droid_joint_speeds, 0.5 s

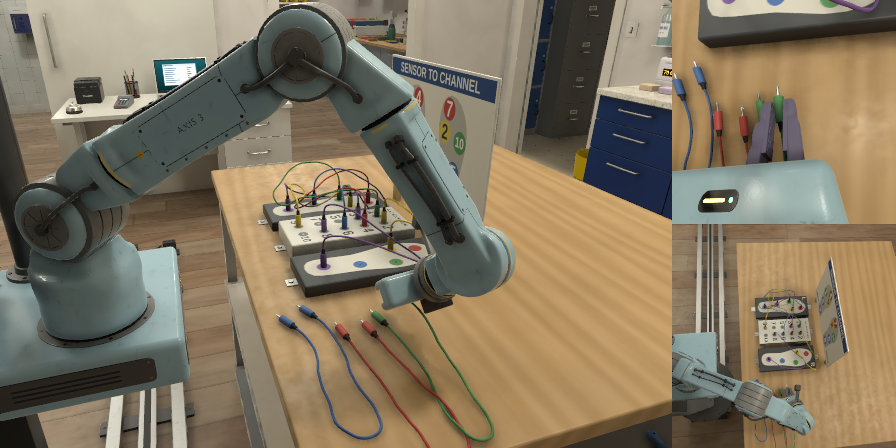R joints 29 52 1 94 13 86 3, 526 -118 50, -12 74 -66, 99 16 0, 10. Torso joints 516. Base. Camera 204 -741 480, 29 87 -41, 95 -32 0

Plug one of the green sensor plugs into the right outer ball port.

[-0.41, -0.51, -0.33, 0.27, 0.13, -0.50, 0.63, 1.00, 0.000, 0.000, 0.000, 0.000]
